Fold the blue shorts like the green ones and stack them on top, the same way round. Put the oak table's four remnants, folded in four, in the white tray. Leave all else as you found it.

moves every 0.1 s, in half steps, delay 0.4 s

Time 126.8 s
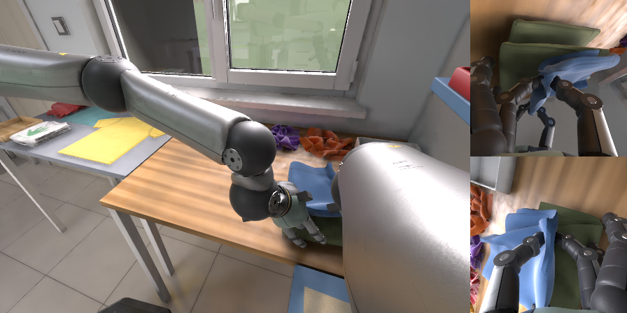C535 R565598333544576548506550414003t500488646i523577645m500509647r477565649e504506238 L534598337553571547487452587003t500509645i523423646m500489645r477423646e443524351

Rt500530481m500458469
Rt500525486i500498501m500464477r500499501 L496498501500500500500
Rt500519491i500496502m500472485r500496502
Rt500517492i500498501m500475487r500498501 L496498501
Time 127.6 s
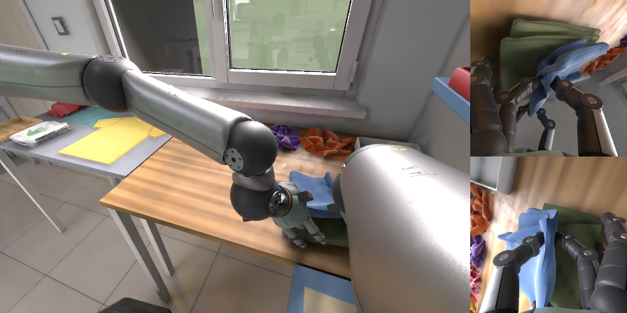C535 R565598332544576548506551414004t500488646i523575646m500509648r477575646e504505237 L534599337553571547488452587003t500509645i523423646m500489645r477423646e443524351

hold
R494498497500500497500i500501500 L494498497
R491498492 L493498493500500497500e497516503
R491498486499500496500 L491498489499500493500
R490496484499500493500 L489500489499500493500
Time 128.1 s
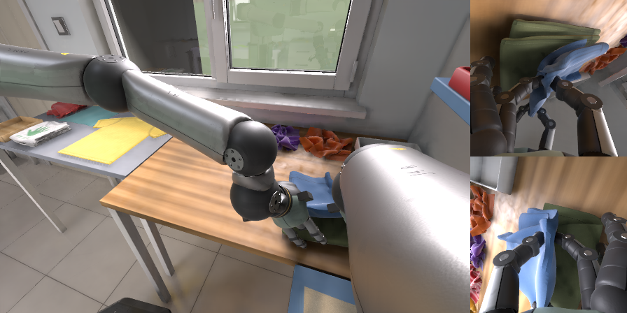C535 R565598333544576548506551414004t500487646i523577645m500509648r477577645e504505237 L534599337553571547488452587003t500509645i523423646m500489645r477423646e443524351

R490496484499500493500 L489498489499500493500e496516507
R491498486499500493500 L490500487499500493500e496518507
R493502487 L493502490e497516503
R491506489 L493504493e497514497
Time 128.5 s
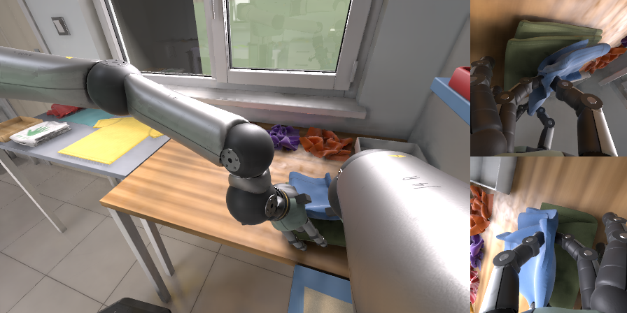C535 R564598330546575548507550414004t500487646i523578645m500509648r477577645e503505235 L533599335555570546486453587003t500509645i523423646m500489645r477423646e443526353

R494510492 L494504494e497514497
R496508493 L496502496e497512497
hold
L496500501
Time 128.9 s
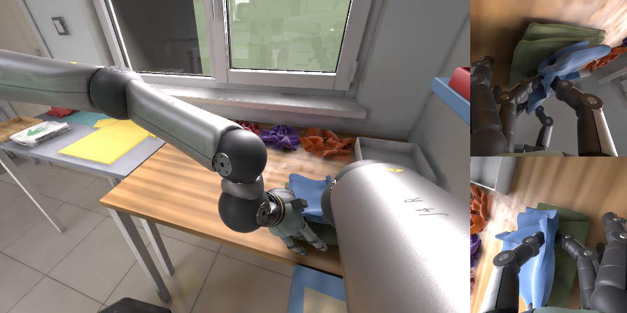C535 R562598327548573547509550414004t500487646i523578645m500509648r477577645e503505232 L532599333557568546485454587003t500509645i523423646m500489645r477423646e442529354

hold
hold
hold
hold
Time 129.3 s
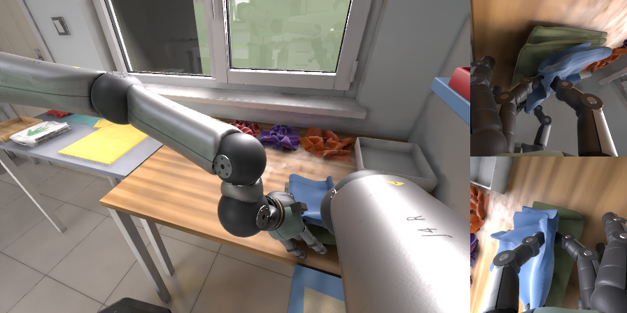C535 R562600326548574547509550414004t500487646i523578645m500509648r477577645e503506231 L532600332557568546485454587003t500509645i523423646m500489645r477423646e441531354

L496496501
L494496500
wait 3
Rt500515493i500502499m500478489r500503499 Lt500475484i500497499m500537476r500497498
Rt500502497i500512493m500494495r500512494 Lt500492493i500488493m500518490r500488493
Rt500488499i500514492m500512499r500515492 Lt500513500i500486492m500493500r500486492e497510503
Rt500484499i500521486m500519499r500518489 Lt500520500i500482488m500483501r500482489
Rt500483499m500520500r500515490 Lt500521501i500487491m500480502r500484489
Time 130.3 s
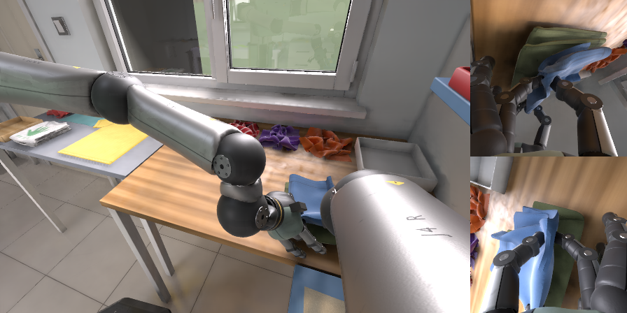C535 R562600326548574547509550414004t500487646i523578645m500509648r477577645e503506231 L531600332557568546485454587003t500509645i523423646m500489645r477423646e441531354

Rt500490500m500511500r500510492 Lt500514500i500489492m500486501
Rt500496500i500505496 Lt500506500m500495500
Lt500501500m500501500r500498498
Ri500501499m500499500
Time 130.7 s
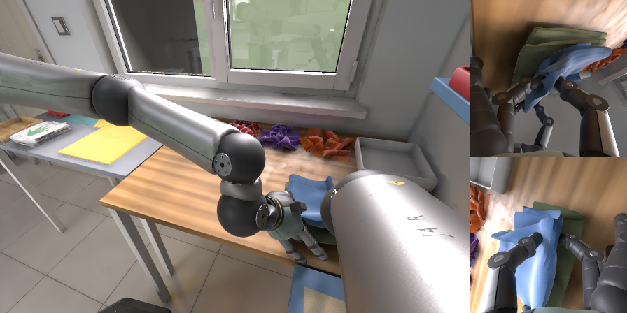C535 R562600326548574547509550414020t500480645i523592637m500517646r477593637e503506231 L531600332557568546485454587016t500518644i523408638m500484645r477408637e441533355

Lm500501500
Lr500498498
L496496501
hold
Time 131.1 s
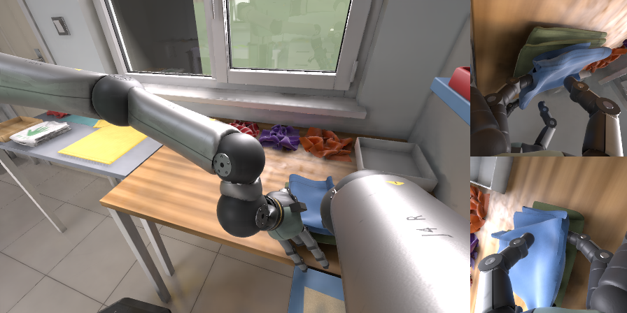C535 R562600326548574547509550414040t500471645i523603629m500528646r477603629e503506231 L531600332557568546485454587042t500530645i523398630m500471646r477398630e441533355

R497496500
hold
L497496500
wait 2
R497496500
hold
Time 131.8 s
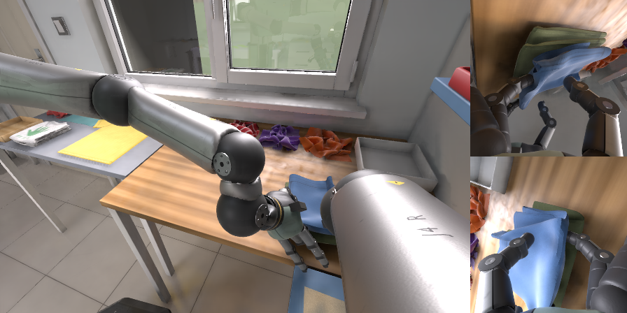C535 R562599326548574547509550414040t500470645i523603629m500528646r477603629e503506231 L531600332557568546485454587040t500530645i523398630m500472646r477399631e441533355

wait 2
Le496516507
Le489536514
Le484546516
Le482546516
Le480542514
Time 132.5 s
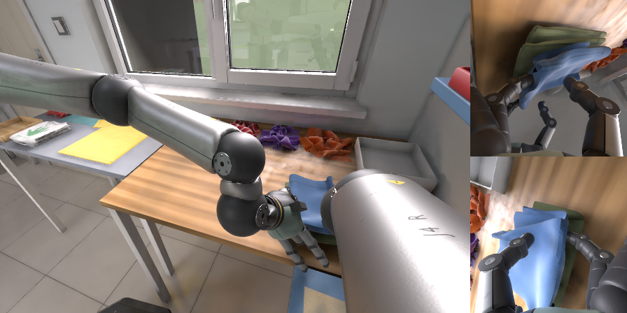C535 R562599326548574547509550414040t500470645i523603629m500528646r477603629e503506231 L531599332557568546485454587040t500530645i523398630m500472646r477399631e441533355

Le482536513
Le483534511
Le483532511
Le483528511
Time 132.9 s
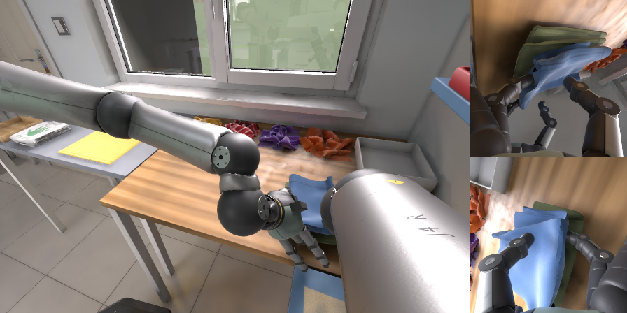C535 R562599326548574547509550414040t500470645i523603629m500528646r477603629e503506230 L531600332557569546485454588040t500530645i523398630m500472646r477399631e437542358

Le484524510
Le486522506
Le487520504
Le489518503
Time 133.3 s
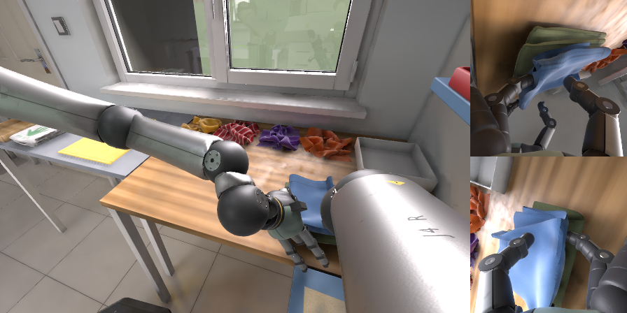C535 R562599326548574547509550414040t500470645i523603629m500528646r477603629e503506230 L531600332557569546485454588040t500530645i523398630m500472646r477399631e433550361

R496496499 L496498499
R494496492 L494498492
R491498483 L491496483
R487498476 L489498477
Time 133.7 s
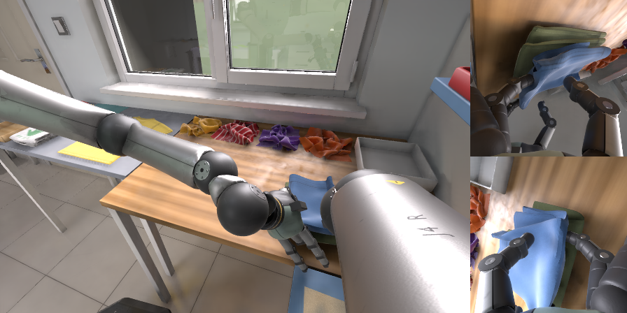C535 R562599326548574547509550414040t500470645i523603629m500528646r477603629e503506231 L531599332557569546485454588040t500530645i523398630m500472646r477399631e429556362

R487498476 L489498475
R489498477 L487498476
R489498480 L489498480
R489498483 L490498484
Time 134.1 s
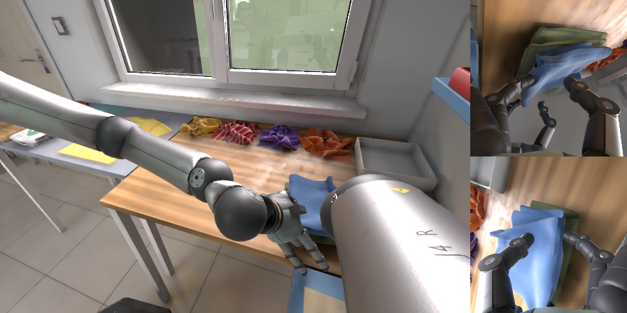C535 R561599323548574547509549414040t500470645i523603629m500528646r477603629e502506228 L530599329557568546485454587040t500530645i523398630m500472646r477399631e429557361

R490496487 L490496487
R487494490 L487494490
R482490493e497508486 L482490493
R479488496e494512483 L479488496
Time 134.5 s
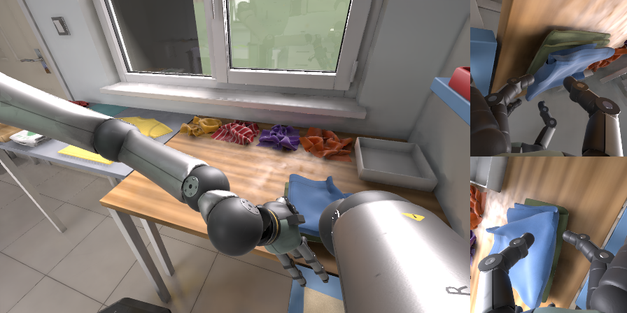C535 R559599319549573547509550414040t500470645i523603629m500528646r477603629e501506223 L528599324557568546484454587040t500530645i523398630m500472646r477399631e429557359

R476484496 L476484499
R475482500 L475482500
R473478501 L473478501
R470480504 L470480504
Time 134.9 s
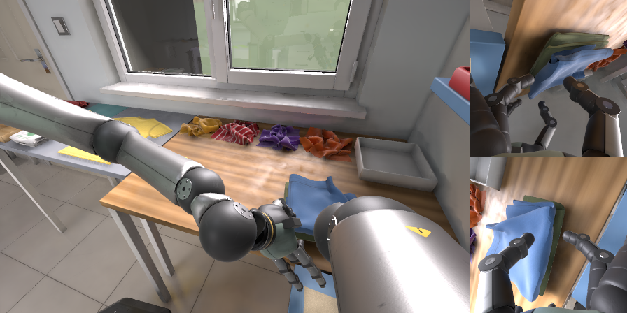C535 R556598317549573547509550414040t500470645i523603629m500528646r477603629e500506220 L526598322557568546485454588040t500530645i523398630m500472646r477399631e428558358

R473480507 L472482506
R477484506 L477484506
R486488503 L487488504
L494494503
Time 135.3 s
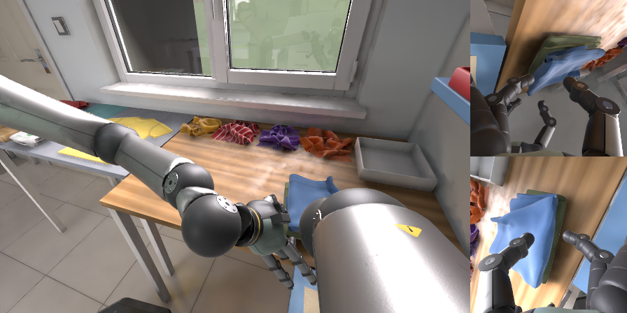C535 R551594316548573547509550414040t500470645i523603629m500528646r477603629e498506216 L520594322557568546485454588040t500530645i523398630m500472646r477399631e426561361

R499498501
hold
hold
R500494508496502499500 L500496508497502500500
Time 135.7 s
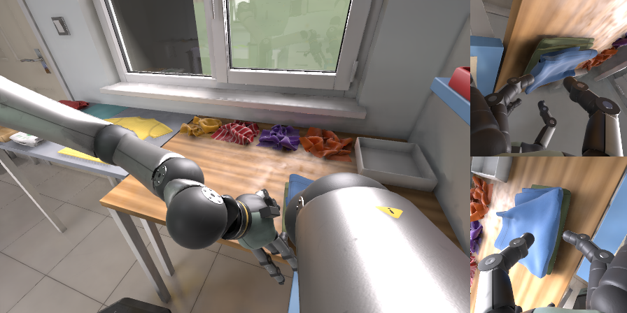C535 R547592317548574547509550414040t500470645i523603629m500528646r477603629e498504215 L517592323557568546485454588040t500530645i523398630m500472646r477399631e424563363

R509490520490504499500 L507492521492506500500
R520488534484508499500 L516490535484510501500
R528488545476514499500 L523488545479516501500
R531490548472516497500 L526490548475518503500
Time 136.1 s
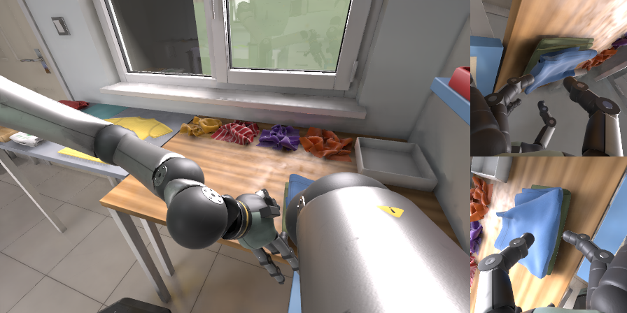C535 R548592317549574547509549413040t500470645i523603629m500528646r477603629e498504216 L517592323557568546485454588040t500530645i523398630m500472646r477399631e424563363

R530490544472516497500 L527492544475518503500
R528496531473516499500 L524498532477518503500
R527502524475516500500 L523504525479516501500
R525514520477516503500 L521516521479514501500
